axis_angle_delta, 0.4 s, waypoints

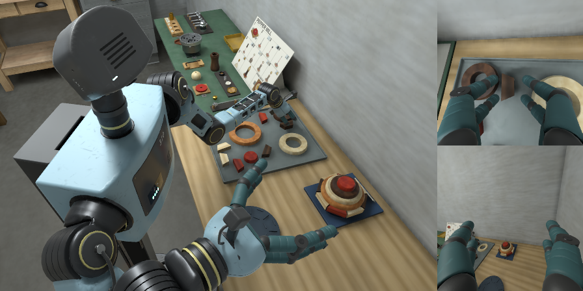R 397 -152 607, 65 76 -7, 75 -65 -11, 112, tips 19 -66 131, 19 66 131, -19 66 131, -19 -66 131. L 441 668 80, 45 36 -82, 51 -86 -9, 37, tips 19 27 131, 19 -27 131, -19 -26 131, -19 27 131. Base. Camera 354 -407 984, -15 68 -72, 98 20 -2

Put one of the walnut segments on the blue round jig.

right position: 0.1 0.0 0.0
left position: 1.6 0.7 -0.6; rotation: 0.85 0.52 -0.03 5.2; gripper: 3.8; thumb: 0.0 0.0 0.0; index: 0.0 0.0 0.0; middle: 0.0 0.0 0.0; ring: 0.0 0.0 0.0
base: 0.0 0.0 0.0
